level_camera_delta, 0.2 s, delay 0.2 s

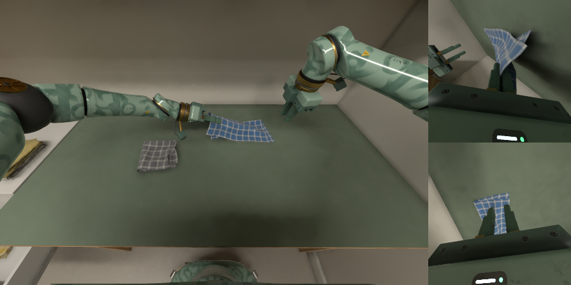R 253 323 393, -3 99 14, 16 14 -98, 20. L 13 376 424, 89 42 16, -42 65 63, 3. Base. Head 0 50. Camera 1252, 0 77 64, 100 0 0

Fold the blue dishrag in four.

R500500500 L502496481480481501498 B500500500
